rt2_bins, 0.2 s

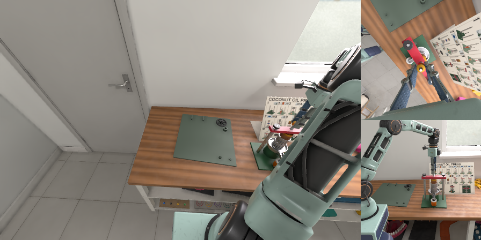R 473 -379 279, 0 0 -100, 95 -31 0, 26. Base. Camera 1 139 738, 70 4 -71, 6 -100 0

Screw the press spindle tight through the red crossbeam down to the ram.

0 128 128 127 128 129 37 224 128 128 128
